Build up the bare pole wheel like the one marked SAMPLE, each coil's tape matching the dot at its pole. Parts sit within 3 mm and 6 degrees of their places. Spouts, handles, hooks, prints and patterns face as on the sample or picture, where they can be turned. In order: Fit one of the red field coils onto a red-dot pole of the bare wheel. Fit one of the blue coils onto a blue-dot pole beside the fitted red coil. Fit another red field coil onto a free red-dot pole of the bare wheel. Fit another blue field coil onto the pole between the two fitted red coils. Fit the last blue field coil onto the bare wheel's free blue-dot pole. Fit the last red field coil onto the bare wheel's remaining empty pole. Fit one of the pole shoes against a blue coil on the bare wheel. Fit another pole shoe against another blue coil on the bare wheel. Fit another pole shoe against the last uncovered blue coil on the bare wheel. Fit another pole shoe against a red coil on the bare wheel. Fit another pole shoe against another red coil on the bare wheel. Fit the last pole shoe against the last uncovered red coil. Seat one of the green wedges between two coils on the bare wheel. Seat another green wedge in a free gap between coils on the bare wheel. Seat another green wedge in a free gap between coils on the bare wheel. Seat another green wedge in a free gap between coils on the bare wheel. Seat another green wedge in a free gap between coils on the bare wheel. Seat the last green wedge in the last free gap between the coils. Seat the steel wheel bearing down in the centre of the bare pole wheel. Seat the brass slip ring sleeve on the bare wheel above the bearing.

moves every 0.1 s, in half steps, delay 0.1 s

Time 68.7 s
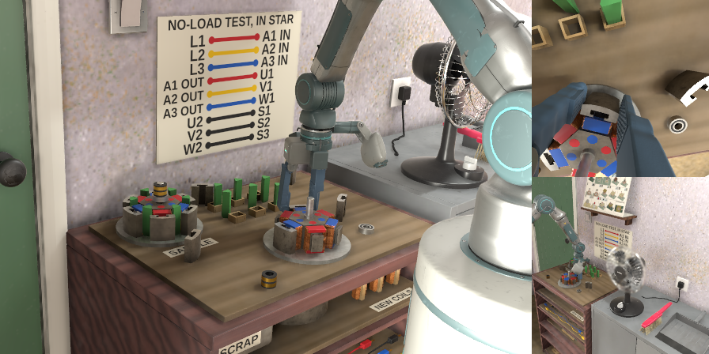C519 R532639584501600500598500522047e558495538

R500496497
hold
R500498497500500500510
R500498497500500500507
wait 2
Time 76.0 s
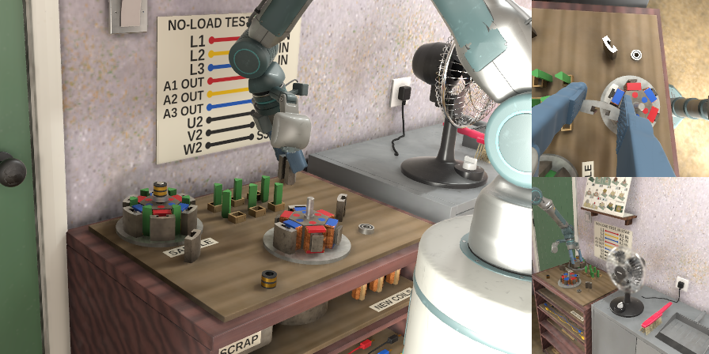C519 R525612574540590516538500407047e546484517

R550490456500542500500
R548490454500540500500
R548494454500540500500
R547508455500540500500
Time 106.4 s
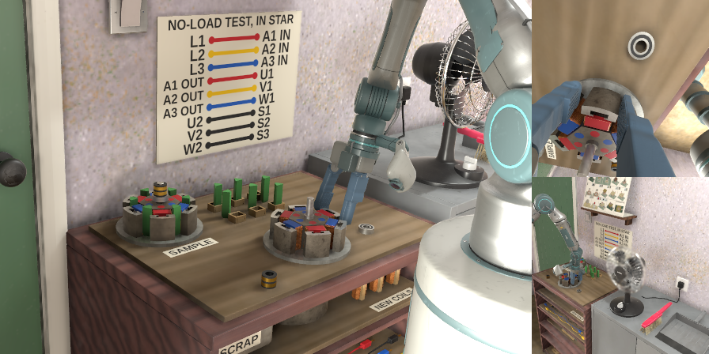C519 R548639572482597482567499426054e573492541

R491442501502500499500
R474424511503500498500
R448432519505498497468
R420458532505498494500
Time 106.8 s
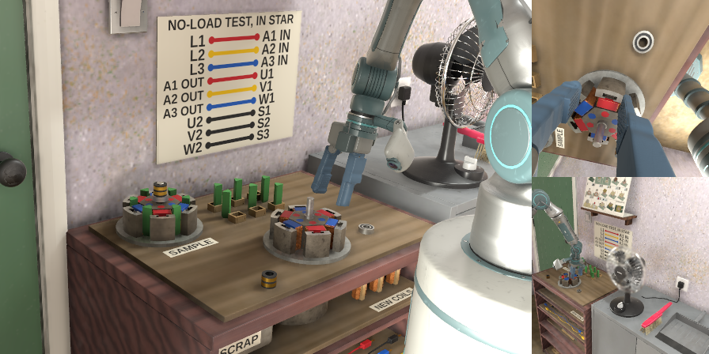C519 R546629573483597483567499426054e574485536

R399488541507500493500
R388504546509500491500
R388508546510500493500
R390508545510500493500
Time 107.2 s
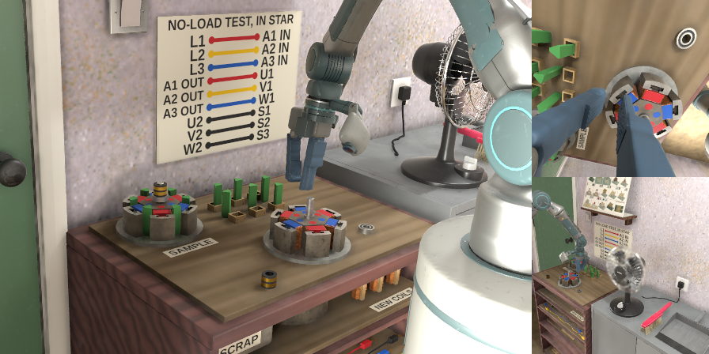C519 R524625583489599488568499426022e563488534

R392506544510500493500
R390508545510500493500
R390508545510500493500
R390508545510500493500
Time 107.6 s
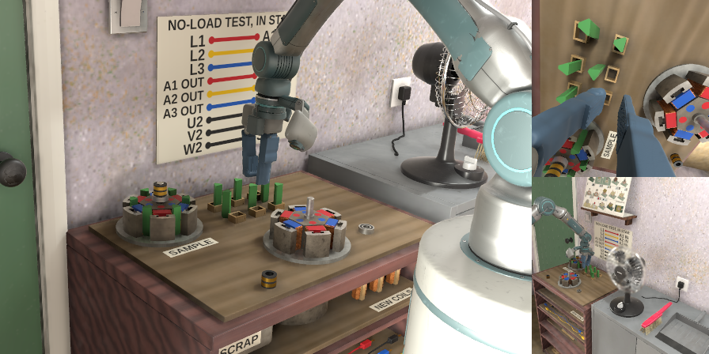C519 R505627591494600493568499426022e550499536

R405506539510500493500
R427504529509500496500
R458502517
R482498505
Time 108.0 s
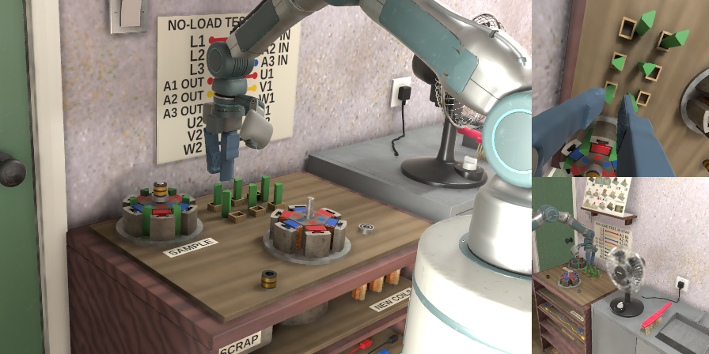C519 R485629600500600500568499426022e538513538

hold
hold
R502498499500500500500
hold
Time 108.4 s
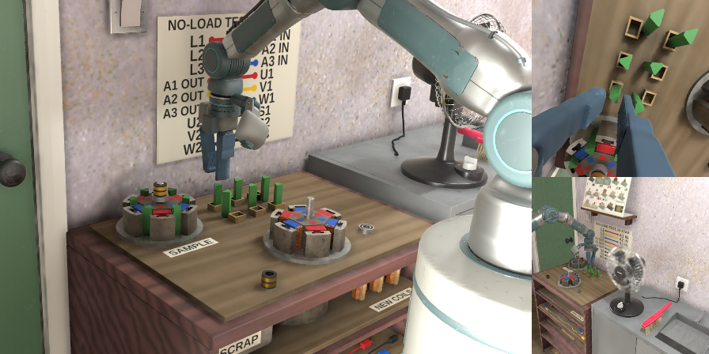C519 R484629601500600500568500426022e537515538

hold
R500506497
R500518497
R500534500499500498500
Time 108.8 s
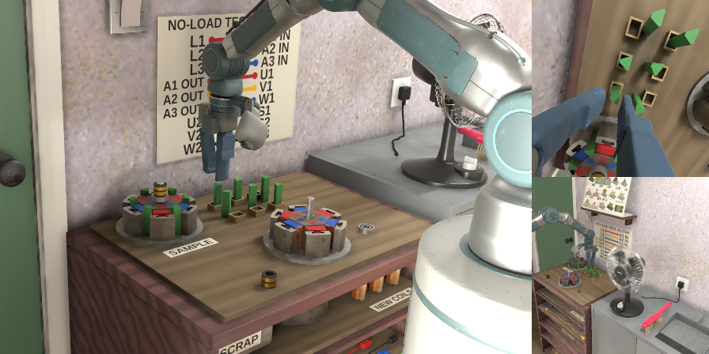C519 R484630601500600500568500426022e537516538

R500538500
R500530500
R502516499502500499478
R500504500
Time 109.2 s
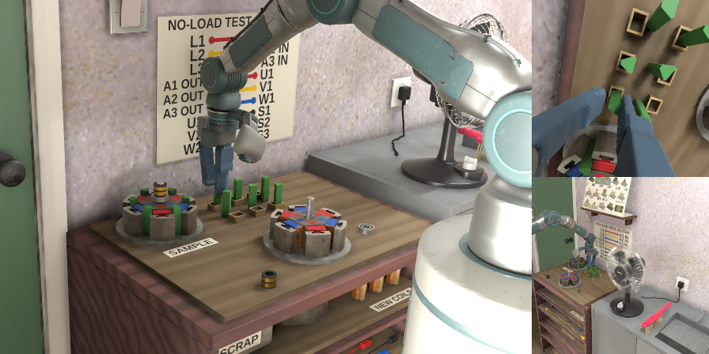C519 R483637602501600499568499426022e536521540

hold
hold
hold
R499498498501500502500
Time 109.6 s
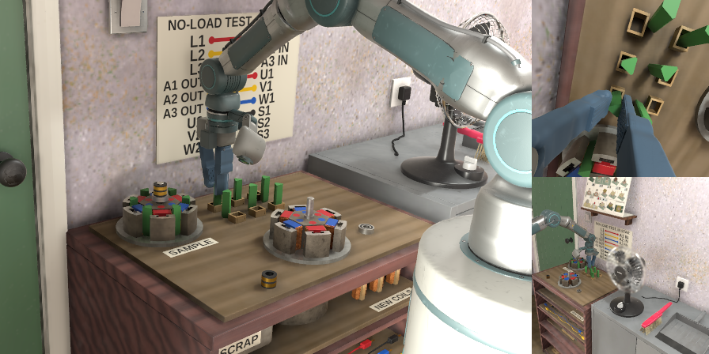C519 R483638602502600499568499426014e535522540

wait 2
R500480497
R500458497
R505422494
R514400488
